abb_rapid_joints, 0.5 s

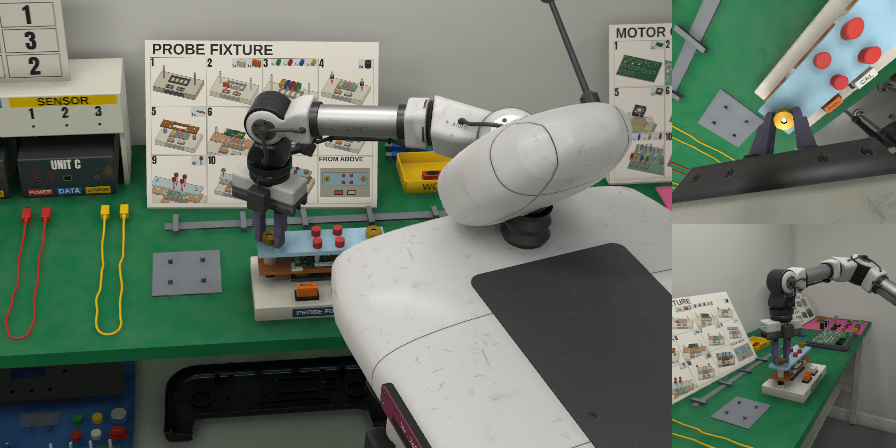R joints 42 119 -92 100 -62 83 106, 725 100 108, 1 0 -100, -76 -65 -1, 24. Torso joints 501. Camera -642 568 1205, 74 -32 -60, -37 -93 3
MoveAbsJ [41.5,119.4,-92.0,100.2,-61.6,83.0,105.6], vmax, fine, tool0;
g_MoveTo 24.3;
Set_torso [500.5];

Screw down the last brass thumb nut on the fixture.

MoveAbsJ [41.1,125.1,-97.1,100.2,-56.1,77.8,146.1], vmax, fine, tool0;
g_MoveTo 18.4;
